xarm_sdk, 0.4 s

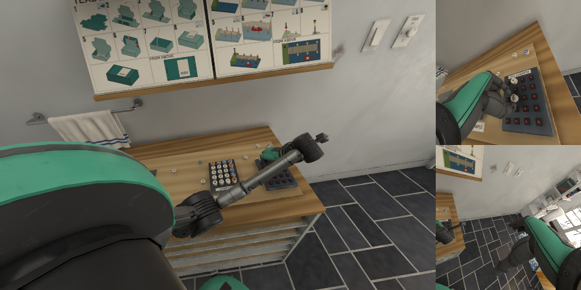R 482 -73 1281, 0 0 -100, 100 0 0, 96, tips 15 -12 123, 21 106 124, 4 106 125, -13 107 122, -28 104 102. L 534 197 808, 1 -1 -100, -34 -94 1, 12, tips 15 -28 124, 15 -66 126, 7 -44 64, -10 -43 58, -22 -41 52. Base. Head 43 34. Camera 129 60 1284, 51 56 -65, 67 -73 -10
right.set_servo_cartesian([481.9, -72.6, 1280.7, 179.9, 0.0, 90.0])
right.set_gripper_position(850)
right.move_thumb(14.9, -12.0, 123.1)
right.move_index(21.1, 105.6, 124.2)
right.move_middle(3.9, 106.3, 125.3)
right.move_ring(-12.6, 106.7, 121.6)
right.move_little(-28.1, 104.4, 102.2)
left.set_servo_cartesian([534.2, 196.7, 808.0, 179.7, -0.5, -19.8])
left.set_gripper_position(106)
left.move_thumb(14.8, -28.2, 124.4)
left.move_index(15.2, -65.9, 125.7)
left.move_middle(6.9, -44.3, 64.2)
left.move_ring(-10.0, -42.7, 57.8)
left.move_little(-21.7, -41.2, 52.1)
base.move(0.0, 0.0, 0.0)
head.move(43.0, 34.4)

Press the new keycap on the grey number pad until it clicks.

right.set_servo_cartesian([482.0, -72.6, 1280.5, 179.9, 0.0, 90.0])
left.set_servo_cartesian([528.8, 183.9, 808.3, 175.0, -0.6, -19.8])
left.set_gripper_position(116)
left.move_thumb(15.0, -27.7, 124.4)
left.move_index(15.1, -65.5, 125.7)
left.move_middle(5.9, -43.3, 71.2)
left.move_ring(-9.9, -41.3, 63.2)
left.move_little(-21.7, -40.4, 57.6)
base.move(0.0, 0.1, 0.0)
